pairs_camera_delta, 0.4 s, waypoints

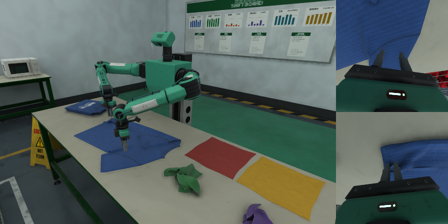R -462 23 1536, 0 92 38, 93 14 -34, 12. L -241 192 1066, 1 92 38, 40 35 -85, 43. Base. Camera 1459, 0 -93 -37

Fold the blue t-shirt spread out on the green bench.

R: position x=+9 y=+4 z=+14 rotation rx=-0.3 ry=-10.8 rz=-4.1 grip=-4 | L: position x=-2 y=+8 z=-30 rotation rx=-0.2 ry=+13.3 rz=+5.7 grip=-6 | base forward=+0 left=+0 turn_left=+0.0
